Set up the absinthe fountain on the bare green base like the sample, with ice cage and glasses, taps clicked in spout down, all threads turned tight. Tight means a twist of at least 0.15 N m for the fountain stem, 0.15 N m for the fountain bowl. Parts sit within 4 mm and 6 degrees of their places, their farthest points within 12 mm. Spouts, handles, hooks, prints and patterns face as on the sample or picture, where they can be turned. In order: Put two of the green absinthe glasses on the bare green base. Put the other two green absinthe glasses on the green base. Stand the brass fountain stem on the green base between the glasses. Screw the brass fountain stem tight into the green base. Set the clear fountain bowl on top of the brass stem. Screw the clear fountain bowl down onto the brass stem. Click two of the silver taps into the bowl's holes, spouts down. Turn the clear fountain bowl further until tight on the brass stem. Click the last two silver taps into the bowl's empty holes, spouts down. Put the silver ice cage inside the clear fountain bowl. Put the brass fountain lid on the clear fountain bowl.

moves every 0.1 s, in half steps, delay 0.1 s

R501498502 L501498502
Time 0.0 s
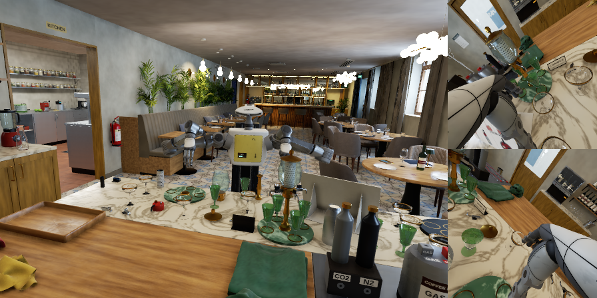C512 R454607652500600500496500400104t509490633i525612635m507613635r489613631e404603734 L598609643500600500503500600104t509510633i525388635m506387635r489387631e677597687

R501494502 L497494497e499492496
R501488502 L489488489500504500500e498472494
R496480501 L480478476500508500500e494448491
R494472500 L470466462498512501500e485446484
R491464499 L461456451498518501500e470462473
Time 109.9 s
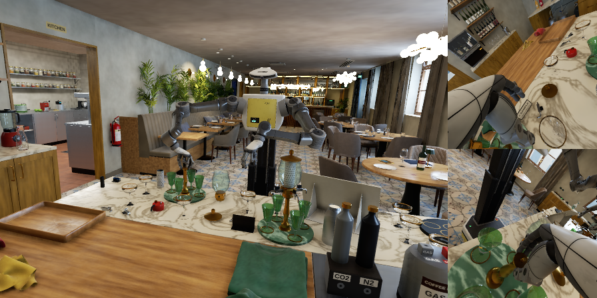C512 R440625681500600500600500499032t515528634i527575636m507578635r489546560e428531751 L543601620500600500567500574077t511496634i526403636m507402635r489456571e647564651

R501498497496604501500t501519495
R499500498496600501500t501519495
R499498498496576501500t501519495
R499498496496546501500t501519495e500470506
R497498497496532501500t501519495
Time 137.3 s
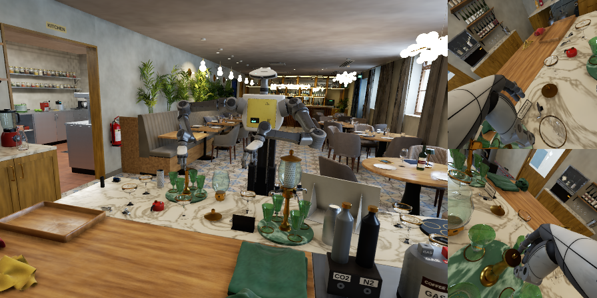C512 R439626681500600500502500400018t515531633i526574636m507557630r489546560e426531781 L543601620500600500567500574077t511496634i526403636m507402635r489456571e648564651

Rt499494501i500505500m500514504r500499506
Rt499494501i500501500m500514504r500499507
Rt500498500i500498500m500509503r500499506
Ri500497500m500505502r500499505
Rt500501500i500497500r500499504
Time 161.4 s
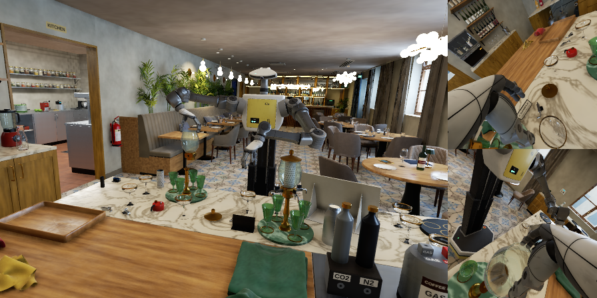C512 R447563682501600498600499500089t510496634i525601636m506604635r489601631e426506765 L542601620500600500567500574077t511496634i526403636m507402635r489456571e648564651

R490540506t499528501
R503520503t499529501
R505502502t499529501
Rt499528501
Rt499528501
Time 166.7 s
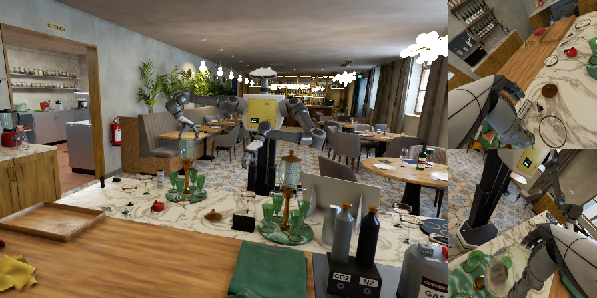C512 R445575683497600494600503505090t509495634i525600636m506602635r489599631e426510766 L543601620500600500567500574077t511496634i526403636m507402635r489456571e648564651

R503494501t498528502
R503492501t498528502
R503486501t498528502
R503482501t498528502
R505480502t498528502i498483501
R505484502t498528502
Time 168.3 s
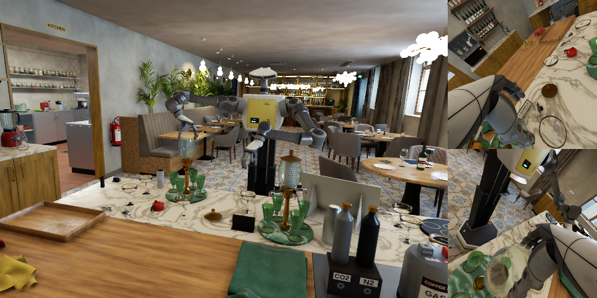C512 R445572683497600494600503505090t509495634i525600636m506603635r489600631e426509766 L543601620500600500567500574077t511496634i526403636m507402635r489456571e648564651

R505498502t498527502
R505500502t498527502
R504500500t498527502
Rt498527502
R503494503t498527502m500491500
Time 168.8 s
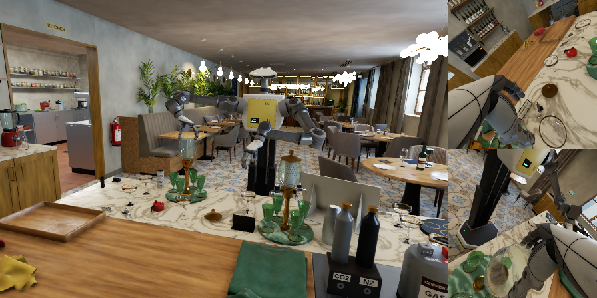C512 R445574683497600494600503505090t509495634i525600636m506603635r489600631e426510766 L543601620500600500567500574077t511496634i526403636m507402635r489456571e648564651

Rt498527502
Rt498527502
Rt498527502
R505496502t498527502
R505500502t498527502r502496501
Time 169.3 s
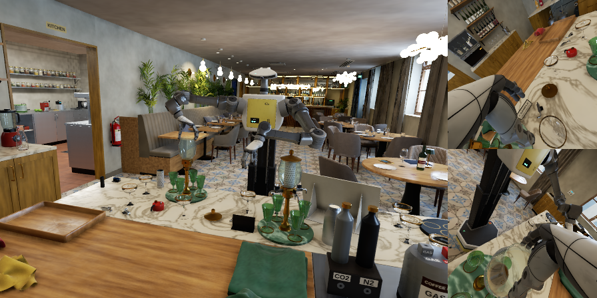C512 R445574683497600494600503505090t509495634i525600636m506603636r489600631e426510766 L543601620500600500567500574077t511496634i526403636m507402635r489456571e648564651

R503502503t498527502
R503502503t498527502
R503506503t498527502r501497500
R503494501t498527502
R501492502t498527502
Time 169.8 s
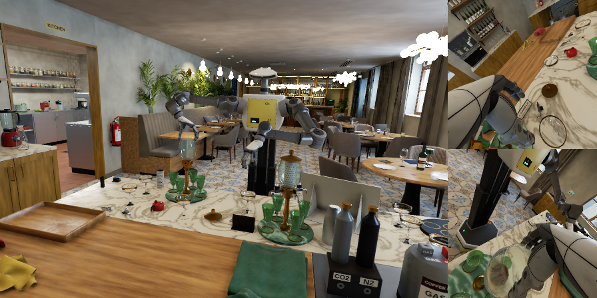C512 R445575683497600494600503505090t509495634i525600636m506603635r489600632e426510766 L543601620500600500567500574077t511496634i526403636m507402635r489456571e648564651

Rt498527502
Rt498527502
R506494504t498527502
Rt498527502
Rt498527502
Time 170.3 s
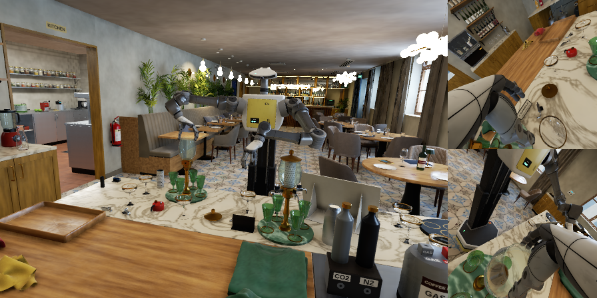C512 R445575683497600494600503505090t509495634i525600636m506603635r489600632e426510766 L542601620500600500567500574077t511496634i526403636m507402635r489456571e648564651

R503496503t498527502
R503498503500502500500t498527502
R503500503t498527502
R503504503t498527502
R503506501t498527502
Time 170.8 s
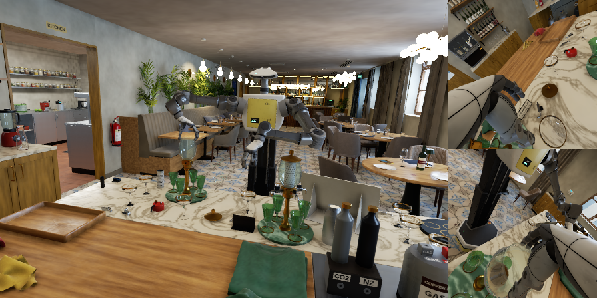C512 R445575683497600494600503504090t509495634i525600636m506603635r489600632e426510766 L543601620500600500567500574077t511496634i526403636m507402635r489456571e648564651

R501508502t498527502
R503494501500500500500t498527502
R501494502t498527502
Rt498527502
Rt498527502
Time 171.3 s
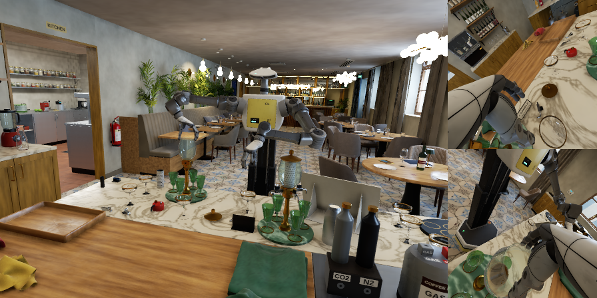C512 R445575683497600494600503504090t509495634i525600636m506603635r489600632e426510766 L542601620500600500567500574077t511496634i526403636m507402635r489456571e647564651

Rt498527502
Rt498527502
Rt498527502
R503494503502498499500t498527502
R503492501t498527502
R504488500t498527502
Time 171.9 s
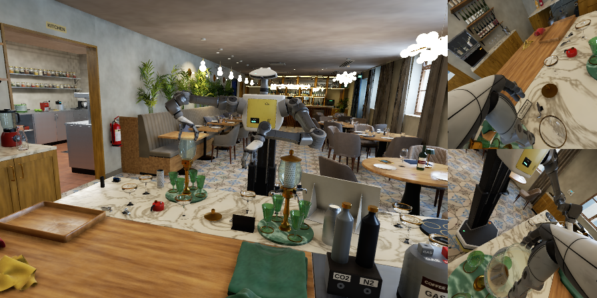C512 R445575683498600495600503505090t509495634i525600636m506602635r489600632e426510766 L543601620500600500567500574077t511496634i526403636m507402635r489456571e648564651

R505482502t498527502
R505480502t499527502
R505482502t499527502
R505486502t499527502
Rt499527502
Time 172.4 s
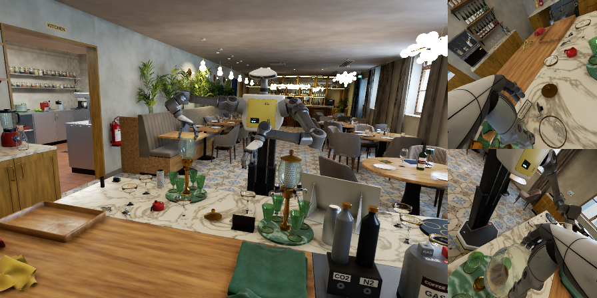C512 R445573683498600495600502505090t509495634i525600636m506603636r489600632e426510766 L543601620500600500567500574077t511496634i526403636m507402635r489456571e648564651

Rt499527502
Rt499527502
Rt499527502
Rt499527502
Rt499527502m501491500
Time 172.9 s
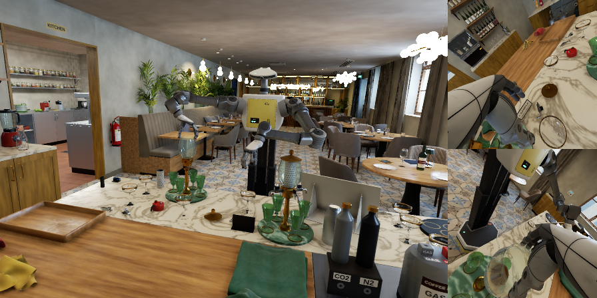C512 R445572683498600495600502505090t509495634i525600636m506603636r489600632e426510766 L542601620500600500567500574077t511496634i526403636m507402635r489456571e648564651

Rt499527502
Rt499527502
R503494503500502500500t499527502
R503496503498508501500t499527502
R503498503499510503500t499527502
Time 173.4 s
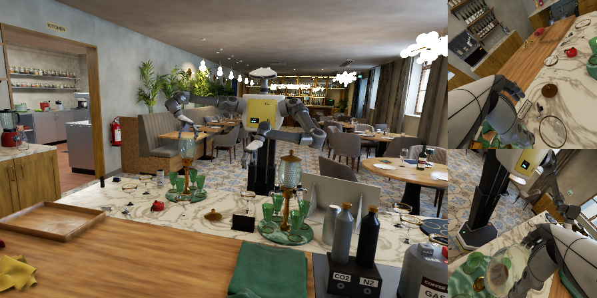C512 R445572683498600495600502503090t509495634i525600636m507603636r489600632e426510766 L543601620500600500567500574077t511496634i526403636m507402635r489456571e648564651

R503500503499508503500t499527502m500491500
R503500503t499527502
Rt499527502
Rt499527502
Rt499527502
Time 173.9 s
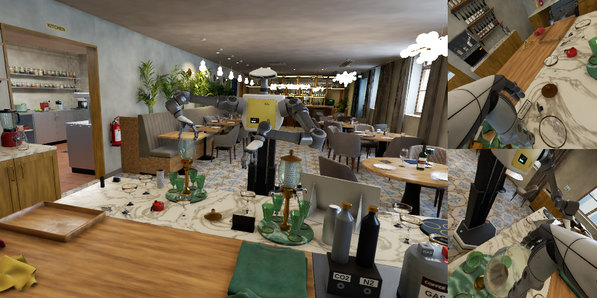C512 R445574683496600495600503499090t509495634i525600636m507603636r489600632e426509768 L543601620500600500567500574077t511496634i526403636m507402635r489456571e648564651

Rt499527502
R505494502t499527502
R505498502499500498500t499527502
R505502502t499527502
R505502502t499527502
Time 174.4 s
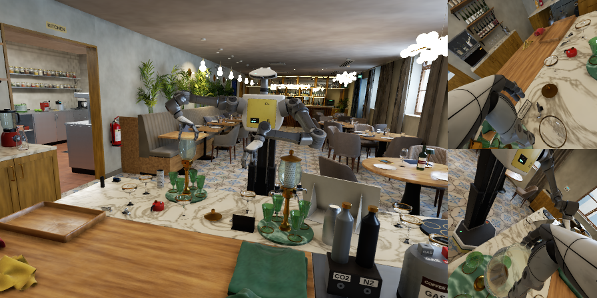C512 R445575683498600495600502499090t509495634i525600636m507603636r489600632e426510767 L543601620500600500567500574077t511496634i526403636m507402635r489456571e648564651

R505502502t499527502
R503506501t499527502
R503494501t499527502
R501492502t499527502
Rt499527502
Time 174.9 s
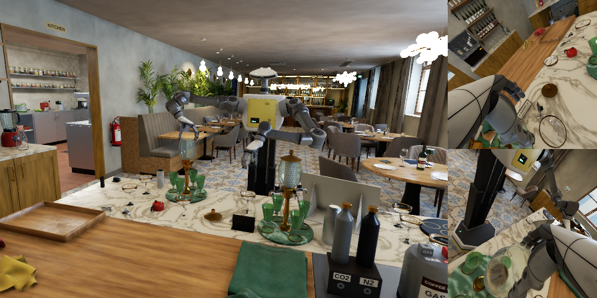C512 R445575683497600495600503499090t509495634i525600636m507603636r489600632e426510767 L543601620500600500567500574077t511496634i526403636m507402635r489456571e648564651

R503494503t500527502
Rt500527502
Rt500527502
R503494503t500527502
R500492504t500527502
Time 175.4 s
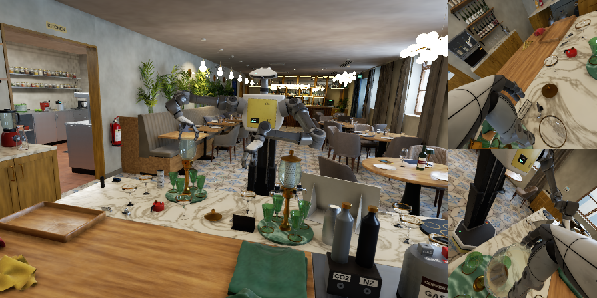C512 R445575683497600495600502499090t509495634i525600636m507603636r489600632e426510767 L543601620500600500567500574077t511496634i526403636m507402635r489456571e648564651

R497492503498502501500t500527502
R499490503t500527502
R501488504t500527502
Rt500527502
Rt500527502
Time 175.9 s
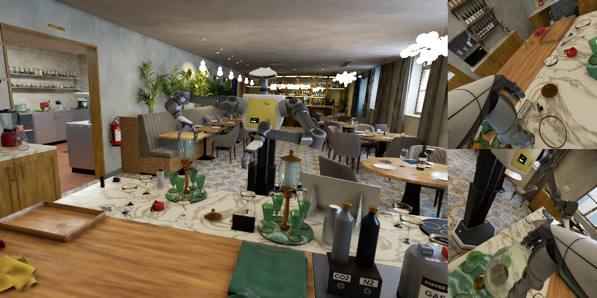C512 R444574683497600494600503498090t509495634i525600636m507603636r489600632e426510768 L542601620500600500567500574077t511496634i526403636m507402635r489456571e648564651

Rt500527502
Rt500527502r500497500
Rt500527502
R505496502501498502500t500527502
R505500502t500527502
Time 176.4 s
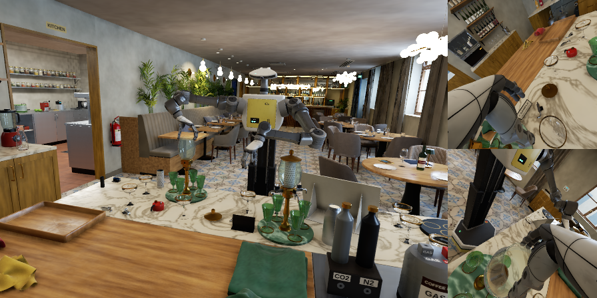C512 R444574683497600494600503498090t509495634i525600636m507603636r489600632e426510768 L543601620500600500567500574077t511496634i526403636m507402635r489456571e648564651

R505502502t500527502m500491500
R503502503t500527502
R503500503t500527502
R503498503t500527502r501497500
R503498503t500527502
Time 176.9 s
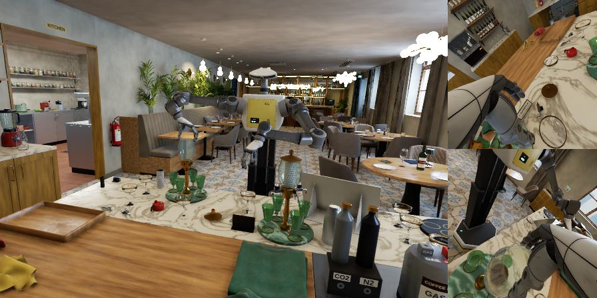C512 R444576683497600495600503499090t509495634i525600636m506603636r489600632e426511767 L543601620500600500567500574077t511496634i526403636m507402635r489456571e648564651

R505498502t500527502
Rt500527502
Rt500527502
Rt500527502i498483500
Rt500527502
R505496502500506500500t500527502
R505496502500522500500t500527502
R507496502500544500500t500527502r501497500
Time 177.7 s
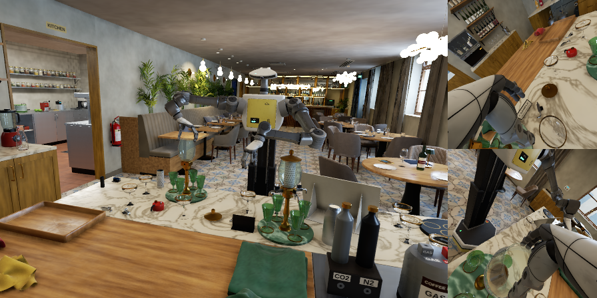C512 R444577683497600495600503497090t509495634i525599636m506602636r489599632e426511768 L543601620500600500567500574077t511496634i526403636m507402635r489456571e648564651

R506496500498566501500t500527502
R506496500498582501500t500527502
R506498498499594503500t500527502
R505498496499598503500t500527502
R503498497498590501500t500527502r501496500
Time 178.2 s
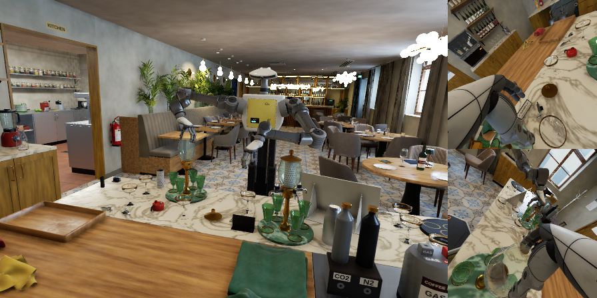C512 R445577682494600499578504437090t509495634i525600636m506602636r489600631e427502781 L543601620500600500567500574077t511496634i526403636m507402635r489456571e648564651

R500498496498582501500t500527502
R500498496498578501500t500527502
R501498497499578503500t500527502
R501498497499580503500t500527502m499491500
R499498496498590501500t500527502
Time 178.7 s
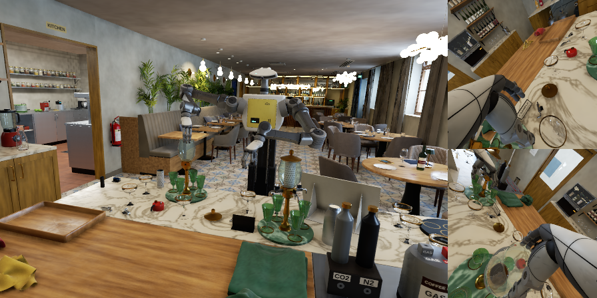C512 R445577681494600503510504401090t509495634i525600636m507602636r489600631e429499788 L543601620500600500567500574077t511496634i526403636m507402635r489456571e647564651

R497496497498600501500t500527502e485550452
R494496496500606500500t500527502
R492496497500608500500t500527502e486568411
R492496501501610502500t500527502
R493496503501608502500t500527502e499560393 Le497500499
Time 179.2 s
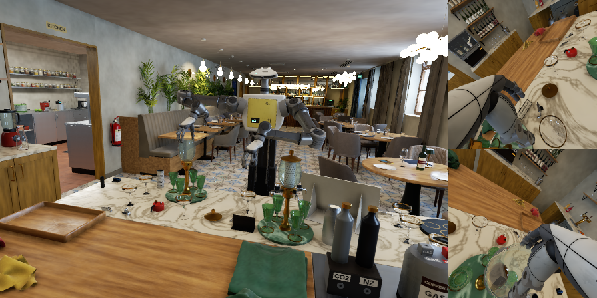C512 R444577679500600505426503433090t509495634i525599636m506602636r489599631e426512775 L543601620500600500567500574077t511496634i526403636m507402635r489456571e647564651

R493496505503600501500t501527502e506536401 Le496500500
R496496506503592501500t501528503e511500412 Le500500500
R497496508503574501500t501528503m500493500e511474429 Le496500500
R498496507503552501500t501528503r500496500e512468448
R500496506503530501500t501528503i498485500
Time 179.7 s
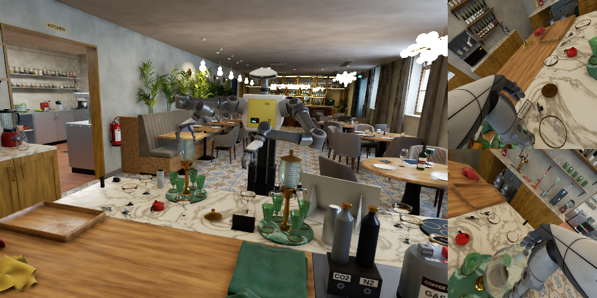C512 R442577679503600504401503516090t509493634i525598636m506601636r489598631e427516753 L543601619500600500567500574077t511496634i526403636m507402635r489456571e647564651

Rt501528503e504490483
Rt501528503
Rt501528503
R503492503500500500500t501528503
Rt501528503
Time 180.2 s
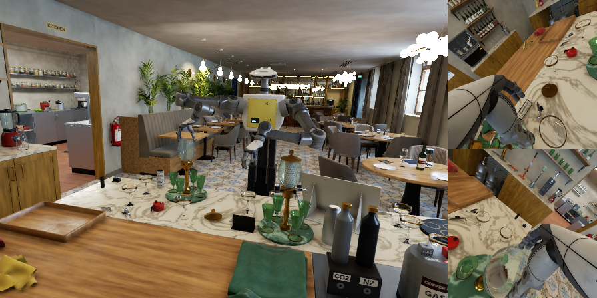C512 R442577680504600504404503529090t509493634i525598636m506601636r489598631e427513750 L543601620500600500567500574077t511496634i526403636m507402635r489456571e647564651

Rt501528502
Rt501528502
Rt501528502
R503492503500500500500t501528502
Rt501528503
Rt501528503
Rt501528503
R503496503t501517503i498491501m500496500r501498500
Rt500503500i500498500m500499500r500499500
Rt500499500i500501500m500501500r500501500
hold
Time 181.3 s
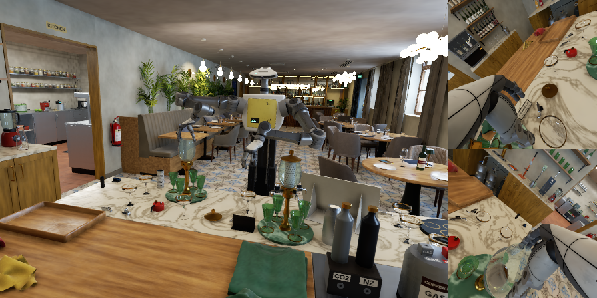C512 R442577680504600503404503529091t509493634i525599636m506602636r489598631e427513750 L543601620500600500567500574077t511496634i526403636m507402635r489456571e648564651

Ri500501500m500501500r500502500
Rt500501500i500501500m500502500
Rt500497499i500504500m500504500r500504500
Rt499492496i500513498m500511499r500510500
Rt499489494i500514497m500512498r500515498
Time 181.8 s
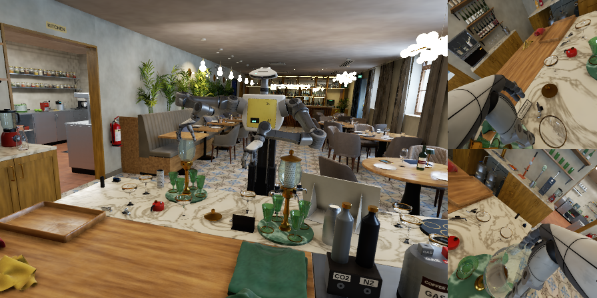C512 R442577680504600504404503530096t509491633i525601636m506604636r489601631e427513750 L543601620500600500567500574077t511496634i526403636m507402635r489456571e647564651

Rt499494497r500513498
Rt500499499i499505498r500508498
Rt500503502m500502499
R504498500501494502500t500504502
R505500502501480502500e500484504
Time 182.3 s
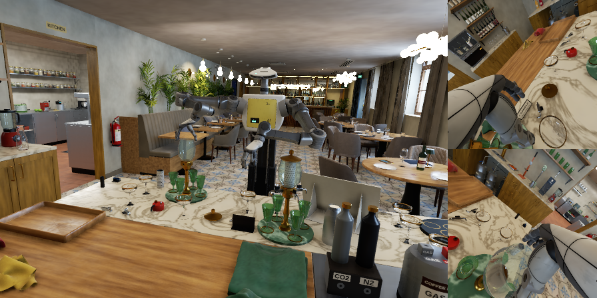C512 R442577680504600504404503529104t508483630i525616633m506616634r489617629e427513750 L543601620500600500567500574077t511496634i526403636m507402635r489456571e647564651

R505502502499460503500
R507498502496438501500
R510498503496422501500
R510498503496408500500
R510498503496400500500
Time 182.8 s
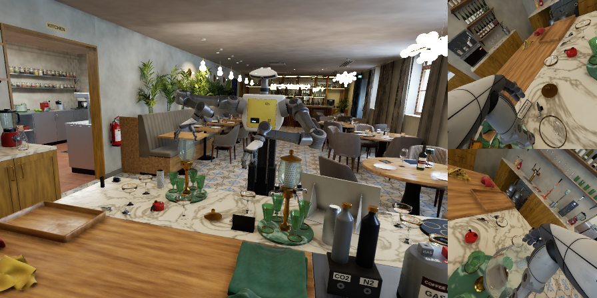C512 R443577679501600504401501485104t508486631i524616633m506617633r489617629e426509759 L543601620500600500567500574077t511496634i526403636m507402635r489456571e647564651

R510496505496398500500
R511496506497398499500
R507496508497398497500
R506496509496402495500
R503496507497412497500
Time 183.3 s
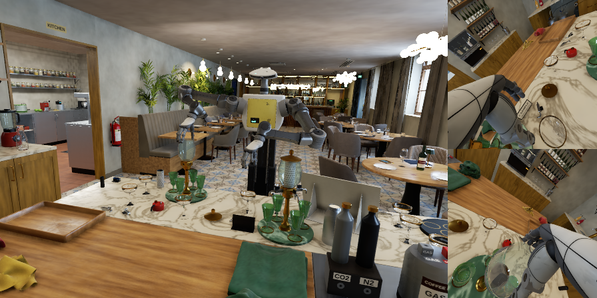C512 R445578680499600503456502410104t508486631i524616633m506617633r489617629e428500783 L543601620500600500567500574077t511496634i526403636m507402635r489456571e647564651

R500496506497422499500
R501496504499428498500
R501496504499432498500
R501496504499434498500
R501496504500428500500
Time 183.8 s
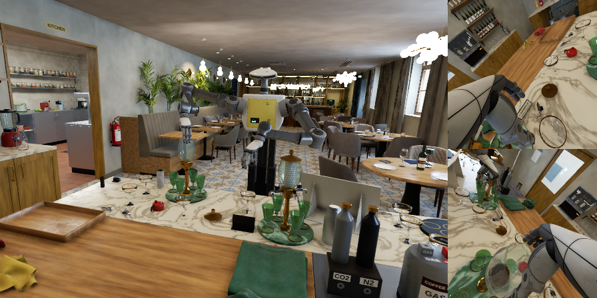C512 R445578682499600501528501404104t508486631i524616633m506617633r489617629e430495787 L543601620500600500567500574077t511496634i526403636m507402635r489456571e647564651

R501496504502420499500
R503496503502414499500e487524434
R503496503502406499500
R501494502502400499500
R499496503504398499500e494540403
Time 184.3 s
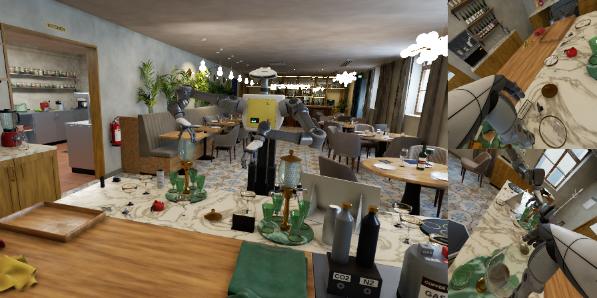C512 R444577682499600499587501451104t508486631i524616633m506617633r489617629e427500775 L543601620500600500567500574077t511496634i526403636m507402635r489456571e647564651

R499498503504398500500
R499498503503396501500
R498498501503396501500e512524405
R498498501503398503500
R499496498503400503500e518512424
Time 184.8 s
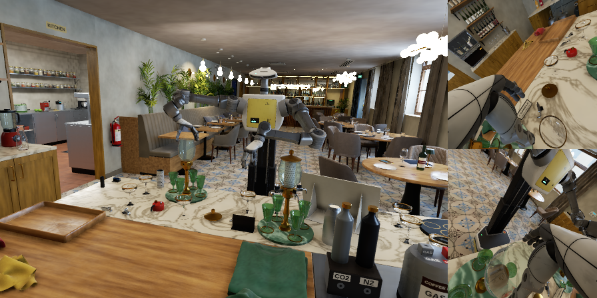C512 R443577682501600499590500544104t508486631i524616633m506617633r489617629e427508752 L543601620500600500567500574077t511496634i526403636m507402635r489456571e648564651

R499496498503408503500e518504435
R501496497501418504500e518482448
R502498499501438504500e516476459
R501496502501458504500
R501496502501478504500
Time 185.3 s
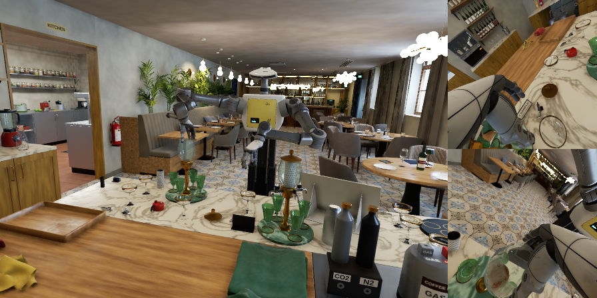C512 R442577681501600500531500595104t508486631i524616633m506617633r489617629e431505739 L543601620500600500567500574077t511496634i526403636m507402635r489456571e647564651

hold
R503498501
hold
hold
Rm500499500r500499500
Rt500504502i500496502m500496502r500496502
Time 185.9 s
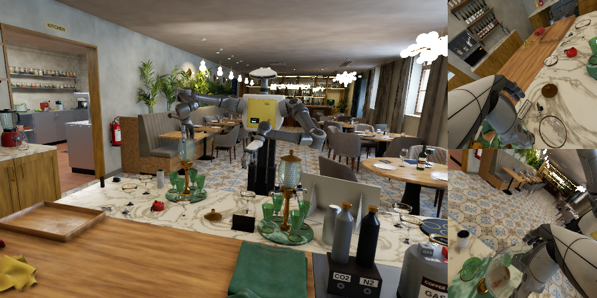C512 R442577681499600500522500598104t508486631i524616633m506617633r489617629e432505738 L543601620500600500567500574077t511496634i526403636m507402635r489456571e647564651

Rt501505502i500495502m500495502r500495502
Rt501505502i500495502m500495502
Rt501505501i500496501m500495500r500495500
Rt500503501m500495500r500495500
Ri500495500m500495500r500495500
